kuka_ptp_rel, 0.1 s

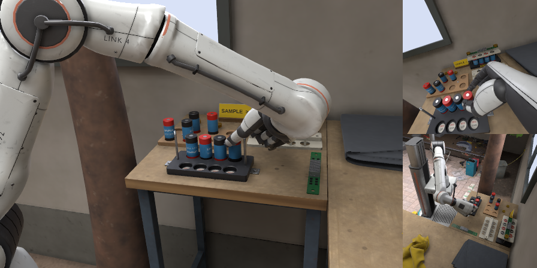R joints 70 23 98 40 84 -76, 464 -401 78, 39 67 -64, 86 -51 -2, 13, tips 21 42 176, 22 89 178, 9 64 89, -14 61 79, -31 59 72. Torso joints 363. Base. Camera -345 -410 438, 91 11 -39, 9 -99 -7

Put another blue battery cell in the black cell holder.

PTP_REL {A1 -0.01, A2 0.06, A3 0.04, A4 0.06, A5 -0.07, A6 -0.07}
GRIP(0.0)
